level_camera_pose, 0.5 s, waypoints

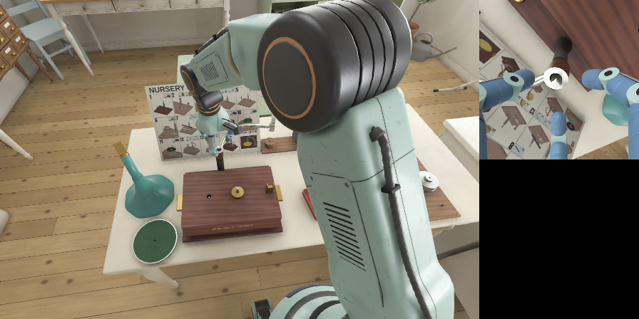R -71 543 459, 5 100 5, -90 7 -43, 53, tips 0 -36 146, 30 17 146, -30 16 146. Base. Head -8 54. Camera 759, 0 81 59, 100 0 0
R482636365505600505410507457053t500500500i500500500m500500500 B500500500 E500500

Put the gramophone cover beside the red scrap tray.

R489635352505600502412504548054t500501500i501501500m499501500 E499500
